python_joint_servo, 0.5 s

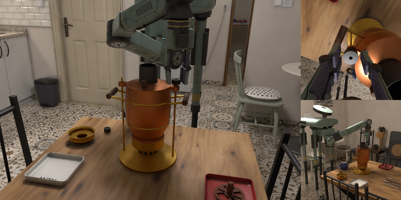R joints 32 111 -69 82 -71 112 -150, 731 109 296, 0 0 -100, 45 -89 0, 37. Torso joints 598. Base. Camera 1523 215 522, -91 -22 -35, -23 97 1
arm.servo_j([0.565, 1.935, -1.213, 1.426, -1.231, 1.955, -2.613])
arm.gripper.move(0.037)
torso.move(0.598)
base.move(0.000, 0.000, 0.000)

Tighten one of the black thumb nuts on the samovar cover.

arm.servo_j([0.564, 1.935, -1.212, 1.426, -1.232, 1.956, -2.621])
arm.gripper.move(0.018)
